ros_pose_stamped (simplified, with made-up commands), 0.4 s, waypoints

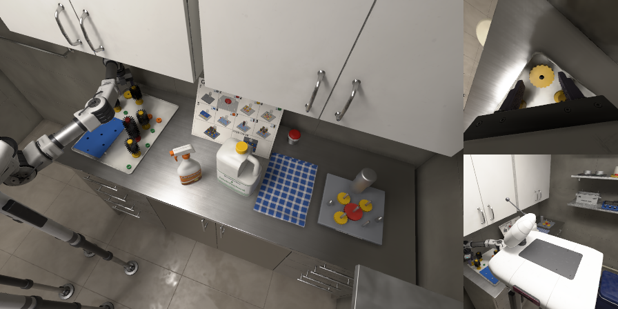R 892 20 45, 0 1 -100, 73 -68 0, 68. Base. Camera 67 -888 1124, 51 16 -85, 35 -94 3
pose: {position: {x: 0.8917, y: 0.0196, z: 0.0452}, orientation: {x: -0.916, y: -0.401, z: -0.003, w: 0.003}}
gripper: {position: 0.0680}
base: {forward: 0.0000, left: 0.0000, turn_left: 0.000}

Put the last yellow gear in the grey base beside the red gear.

pose: {position: {x: 0.8901, y: 0.0154, z: 0.0320}, orientation: {x: -0.916, y: -0.400, z: -0.004, w: 0.002}}
gripper: {position: 0.0280}
base: {forward: 0.0000, left: -0.0001, turn_left: 0.000}
